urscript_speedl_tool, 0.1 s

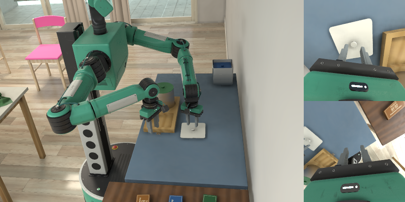R -76 889 1165, 0 100 0, -60 0 -80, 37. L 123 1080 1425, 1 100 0, -86 1 50, 37. Base. Camera 1131, -5 54 84, 100 9 0

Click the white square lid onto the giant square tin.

speedl(in_tool([0.000, 0.000, 0.000, 0.00, 0.00, 0.00]), a=5) # right
rq_move(169) # right
speedl(in_tool([-0.004, -0.006, 0.055, 0.00, 0.00, 0.00]), a=5) # left
rq_move(169) # left
set_base([0.000, 0.000, 0.00])
